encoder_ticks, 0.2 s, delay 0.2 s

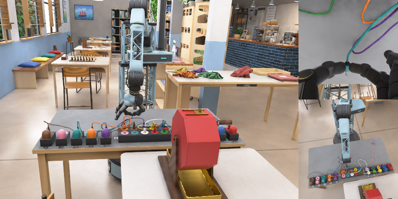R joints 20 61 2 90 -10 51 89, 639 -224 67, -37 2 -93, -17 -98 4, 6, tips 0 -18 158, 30 95 176, 0 11 160, -30 94 176. Torso joints 641. Base. Camera 1984 -549 614, -91 29 -31, 30 95 4
2281,2742,2076,3071,1935,2625,3063,6,0,-18,158,30,95,176,0,11,160,-30,94,176,641,0,0,2048

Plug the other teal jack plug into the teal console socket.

2298,2736,2077,3088,2012,2617,3139,0,0,-13,155,30,95,177,0,3,156,-30,94,176,641,0,0,2048
